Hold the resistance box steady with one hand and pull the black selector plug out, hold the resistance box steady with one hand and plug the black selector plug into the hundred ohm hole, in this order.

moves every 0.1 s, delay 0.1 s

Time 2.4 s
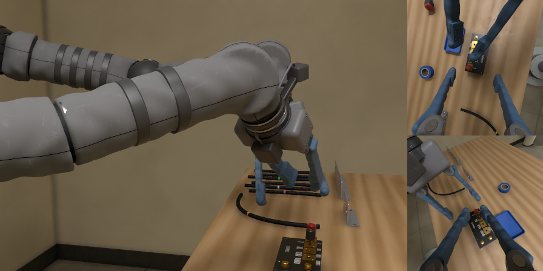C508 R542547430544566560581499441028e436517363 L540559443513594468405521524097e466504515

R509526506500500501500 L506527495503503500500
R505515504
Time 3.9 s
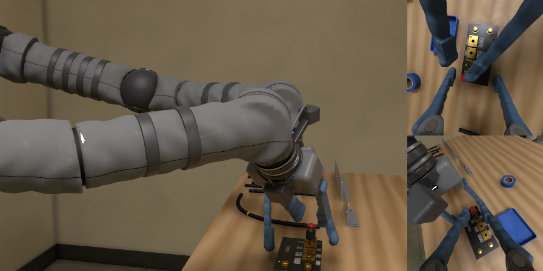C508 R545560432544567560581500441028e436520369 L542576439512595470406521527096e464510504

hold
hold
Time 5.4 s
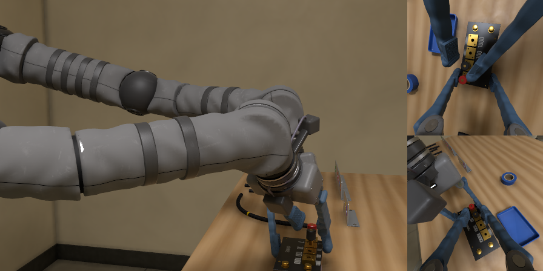C508 R545564431544567560581500441028e436522369 L543578439512595470406521527072e464510503

R500512500 L499508501
hold
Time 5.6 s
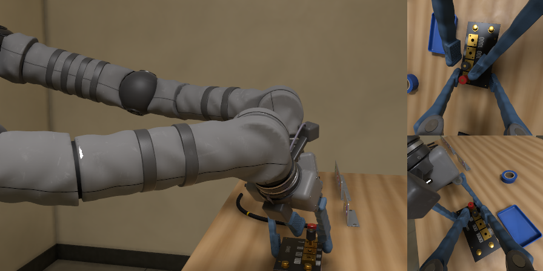C508 R545567431544567560580500441028e435523370 L543578439512595470406521527072e464510503

hold
hold
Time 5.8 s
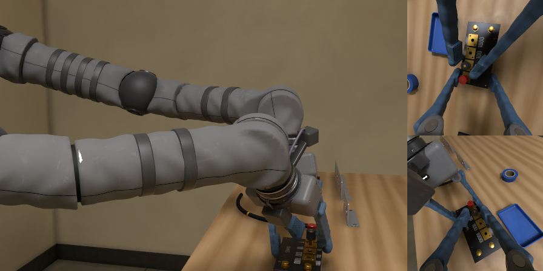C508 R545568431544567560580500440028e435523370 L543578439512595470406521527072e464510503

R501501500500500500472
hold
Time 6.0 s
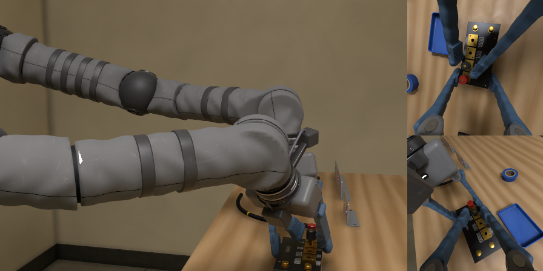C508 R545568431544567560580500440028e435523370 L543578439512595470406521527072e464510503

hold
hold
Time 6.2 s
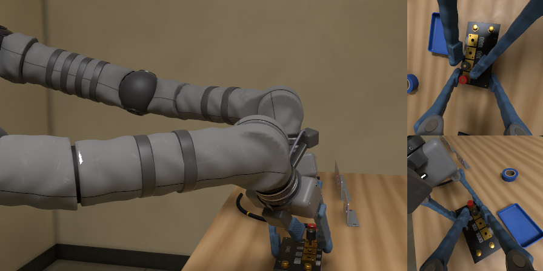C508 R545568431544567560580500440028e435523370 L543578439512595470406521527072e464510503

hold
hold
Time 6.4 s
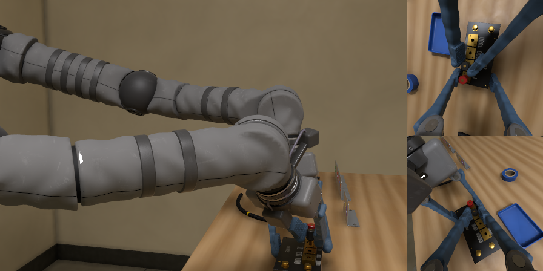C508 R545568431544567560580500440015e435523370 L543578439512595470406521527072e464510503

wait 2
R501497500
R501495500
R501492500
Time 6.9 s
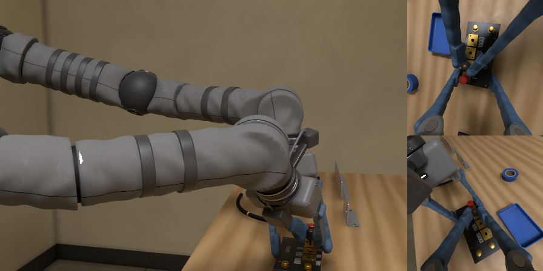C508 R545568431544567560580500441014e435523370 L543578439512595470406521527072e464510503

R501489500
R501484500
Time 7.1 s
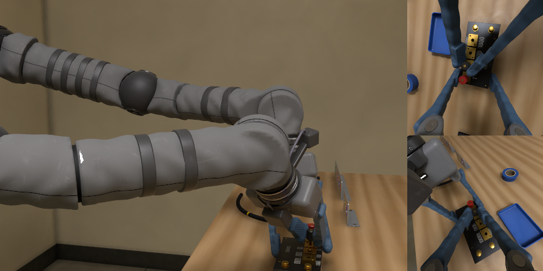C508 R545567431544567560580500440015e436522370 L543578439512594470406521527072e464510503

R499489499
R498489497
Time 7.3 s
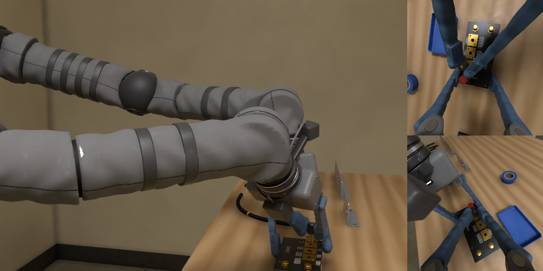C508 R545565431545567560580500440015e436522369 L543578439512595470406521527072e464510503

R498490494
R497493489
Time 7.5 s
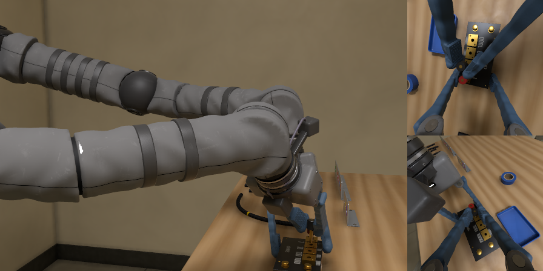C508 R545563431545567560580500440015e436521368 L543578439512595470406521527072e464510503

R496496486
R495500485
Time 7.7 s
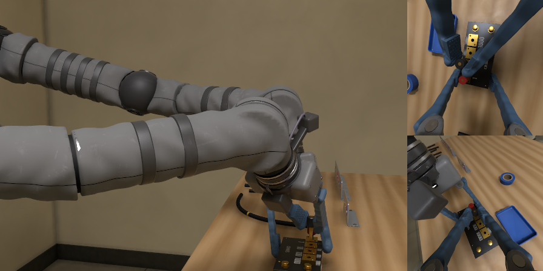C508 R544562429545567560580500440015e435521366 L543578439512595470406521527072e464510503

R496504486
R497506490
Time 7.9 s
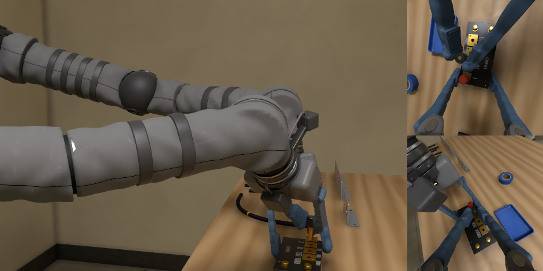C508 R543561427545567560580500440015e434522364 L543578439512595470406521527072e464510503

R498507494
hold
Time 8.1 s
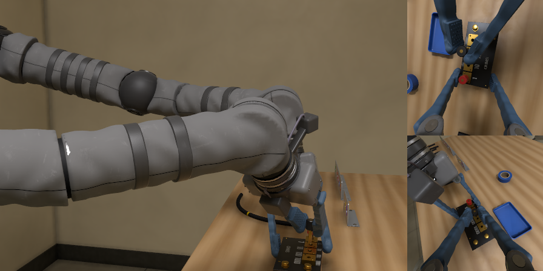C508 R543562425544567560580500440015e434522363 L543578439512594470406521527072e464510503

R500504498
hold
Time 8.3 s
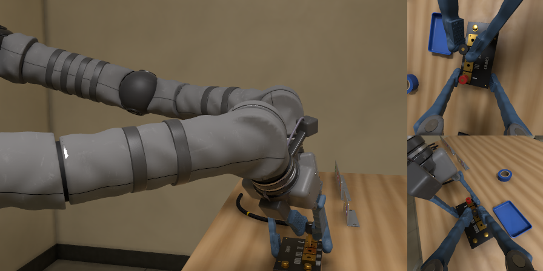C508 R543563425544567560580500440015e434523363 L543578439512595470406521527072e464510503

hold
hold
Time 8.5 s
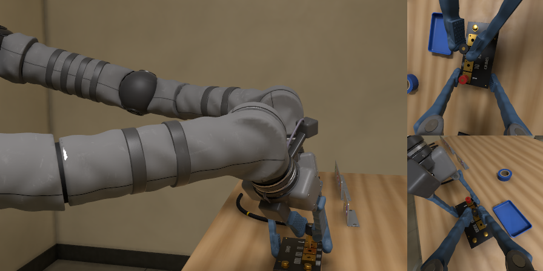C508 R543563425544567560580500440015e434523363 L543578439512594470406521527072e464510503

R501501500501500498500
R501503500503500497500
R501504500503500497500
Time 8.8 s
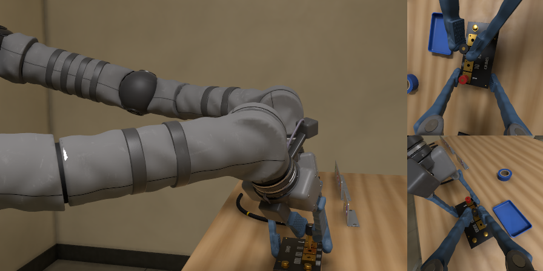C508 R543563425545566560580500441015e433523363 L543578439512594470406521527072e464510503

R501505500
R500506500e497508503
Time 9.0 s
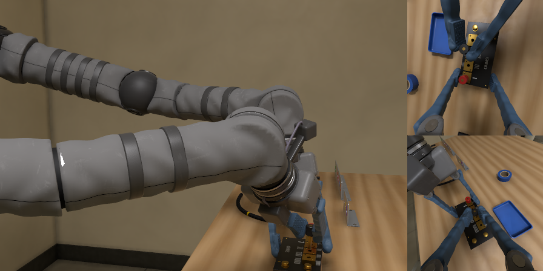C508 R543564425546564561580499440015e432525363 L543578439512595470406521527072e464510503

R500506500
R500505500
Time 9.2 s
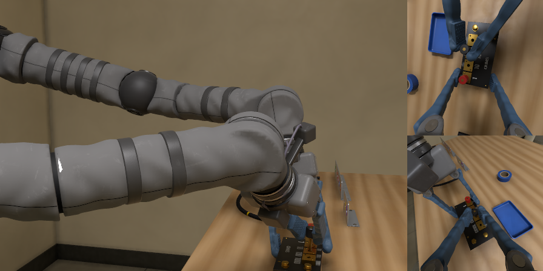C508 R543565425546564562580499441015e432526363 L543578439512595470406521527072e464510503

hold
hold
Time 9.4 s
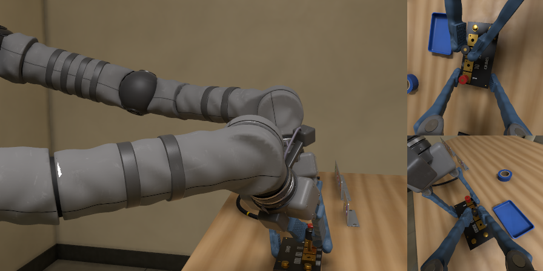C508 R543566425546564562580499441015e432526364 L543578439512595470406521527072e464510503

hold
hold
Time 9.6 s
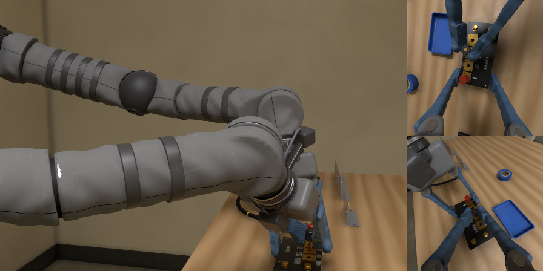C508 R543566425546564562580499440015e432526364 L543578439512595470406521527072e464510503

R500504501
R500507501
R500511501
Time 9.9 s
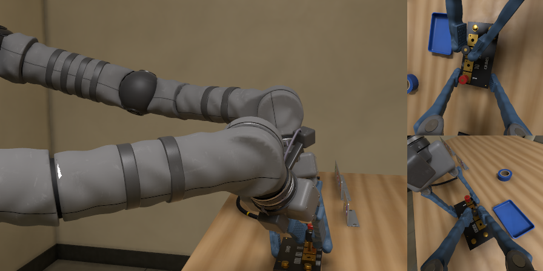C508 R543567425546564562580499440015e432527364 L543578439512595470406521527072e464510503

R500511500
R499511500
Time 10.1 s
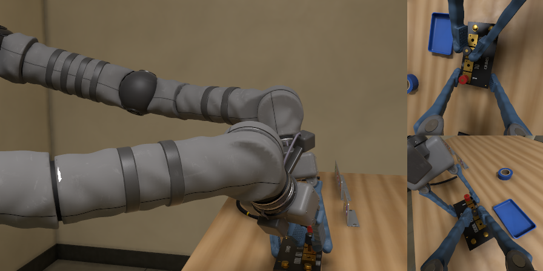C508 R543568425547563562580499440015e432527364 L543578439512595470406521527072e464510503

R499511500
R499512500
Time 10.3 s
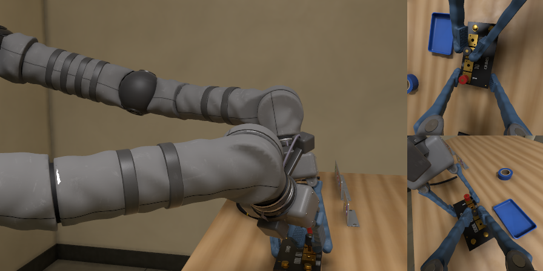C508 R543568425547563562580499440015e431527364 L543578439512595470406521527072e464510502

R499513500
hold
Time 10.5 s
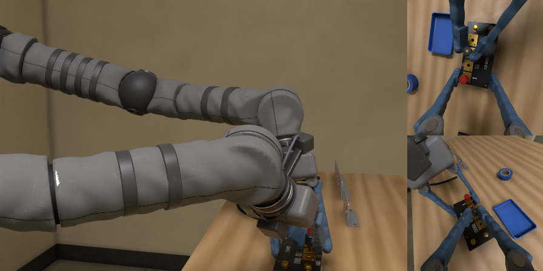C508 R543568425547562562580499440015e431528364 L543578439512595470406521527072e464510502

R498513499
R498513500
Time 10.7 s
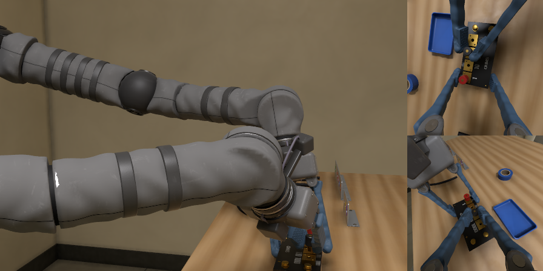C508 R543568425547562562580498441015e431528364 L543578439512595470406521527072e464510502

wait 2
R499508500
R500503500
R501500500
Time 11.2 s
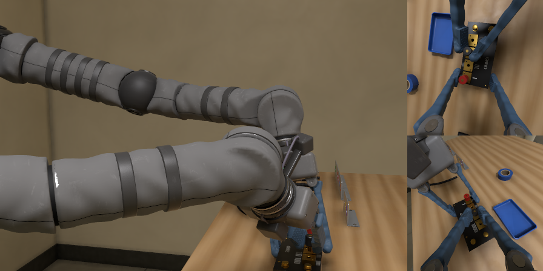C508 R543568425547563562580499441015e431528364 L543578439512595470406521527072e464510502

R501498500
hold
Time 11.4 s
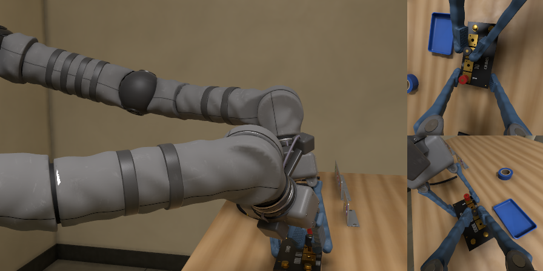C508 R543568425546563562580499441015e432527364 L543578439512595470406521527072e464510503

hold
hold
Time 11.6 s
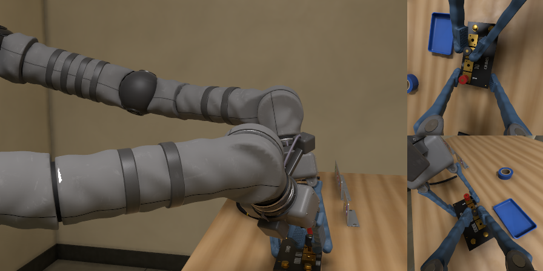C508 R543568425546564562580499441015e432527364 L543578439512595470406521527072e464510503

R501499500500500500514 L499504500500500500535
R501500500 L500501499
R500501500
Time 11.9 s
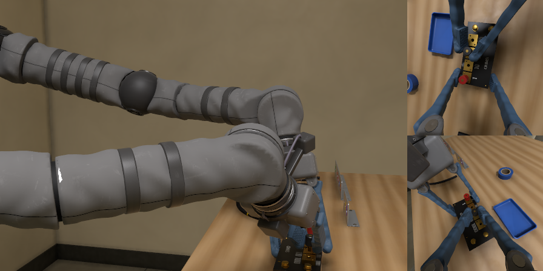C508 R543568425546564562580499441022e432527364 L543578439512595470406521527072e464510503

hold
hold
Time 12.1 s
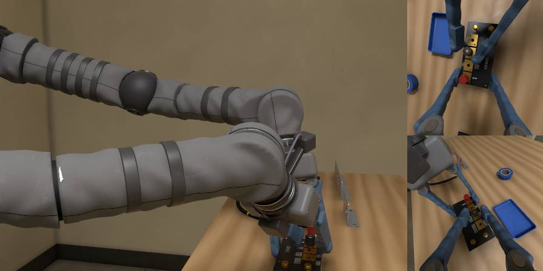C508 R543568425546564562580499441029e432527364 L543578438512595470406521527088e464510503

R500501500
hold
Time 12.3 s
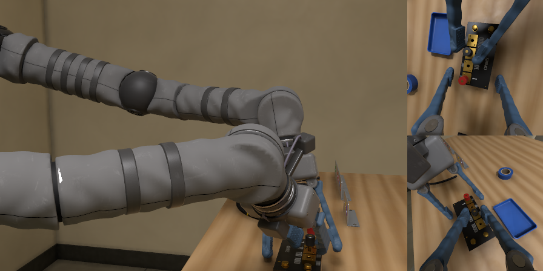C508 R543568425546564562580499441029e432527364 L543578438512595470406521527107e464510502

hold
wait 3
R500491500 L499490502
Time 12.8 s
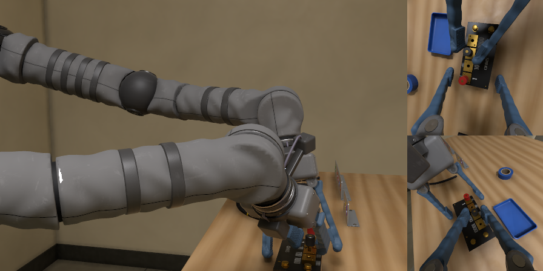C508 R543568425546564562580499441029e432527365 L543578438512595470406521527107e464510502

R499482499 L498479504e502496511
R497467496 L497462508
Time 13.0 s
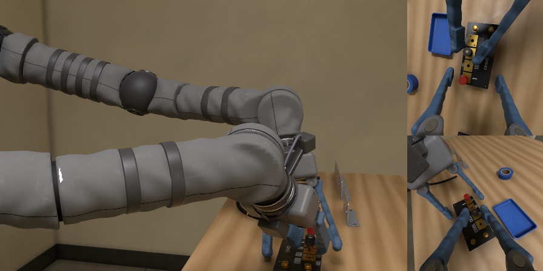C508 R543566425546564562580499441029e432526364 L542576439512594470406521527107e464510504

R494457493500500500522 L496450510
R490449486 L496439511
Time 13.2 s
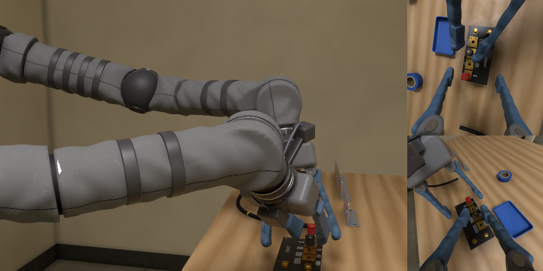C508 R542561424547564562580499440029e432524361 L542569440513594470406521527107e465508508

R486448483 L496434511
R485455481 L496440509
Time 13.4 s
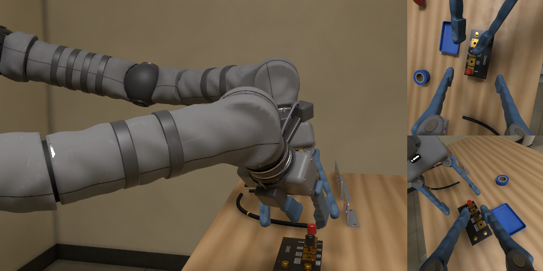C508 R541552422547564561580499440029e431522357 L541559442513594470406522527107e466503511

R487464483 L497451507
R491477489 L497469504
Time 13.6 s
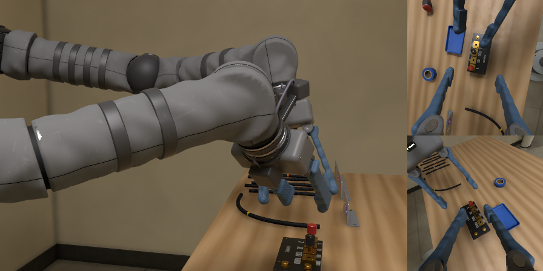C508 R538546419547564561580499440051e430520352 L541551443513594470406522527107e467499514

R495488494
L499494501
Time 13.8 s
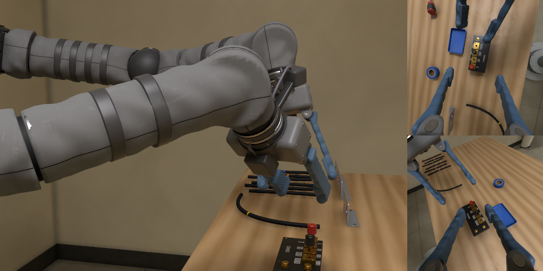C508 R537543417547564561580499440051e430519350 L540547444513594470406521527107e467497514

hold
hold
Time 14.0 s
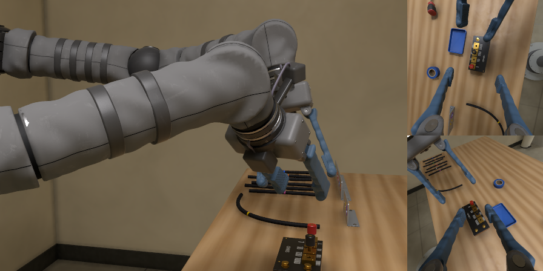C508 R537543417546564562580499441051e430519350 L540547444512594470406521527107e467496514

hold
hold
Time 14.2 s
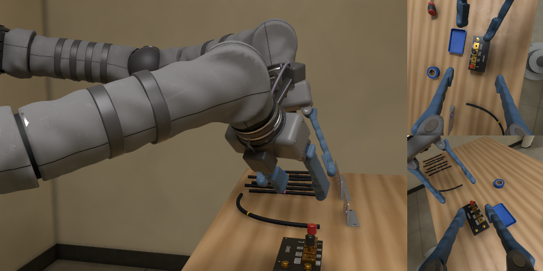C508 R537543417546564562580499441051e430519350 L540547444512595470406521527107e467496514

hold
hold
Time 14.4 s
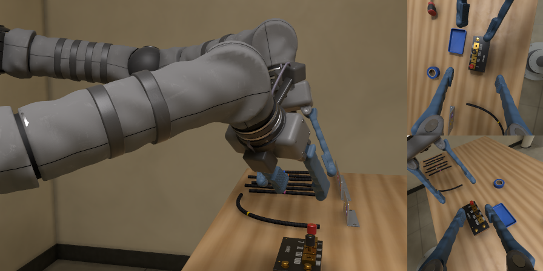C508 R537543417546564562580499441051e430519350 L540547444512595470406521527107e467496514

hold
hold
